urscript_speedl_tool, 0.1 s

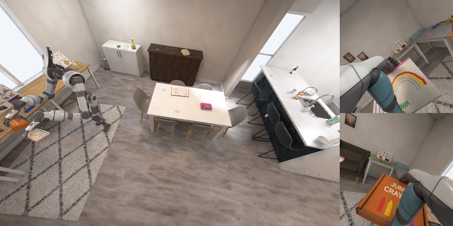R -1819 1375 765, -2 94 -34, -48 -31 -82, 119, tips 21 -20 148, 30 137 149, 6 136 153. L -1504 1378 619, -1 94 -34, 32 33 89, 119, tips 23 26 145, 30 -139 148, 6 -138 152. Base. Camera 1660, 7 79 60, 100 -8 0

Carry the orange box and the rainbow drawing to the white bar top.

speedl(in_tool([0.000, 0.000, 0.000, 0.00, 0.00, 0.00]), a=5) # right
rq_move(0) # right
set_thumb([0.000, 0.000, 0.000]) # right
set_index([0.000, 0.000, 0.000]) # right
set_middle([0.000, 0.000, 0.000]) # right
speedl(in_tool([0.000, 0.000, 0.000, 0.00, 0.00, 0.00]), a=5) # left
rq_move(0) # left
set_thumb([0.000, 0.000, 0.000]) # left
set_index([0.000, 0.000, 0.000]) # left
set_middle([0.000, 0.000, 0.000]) # left
set_base([0.098, 0.100, 0.57])
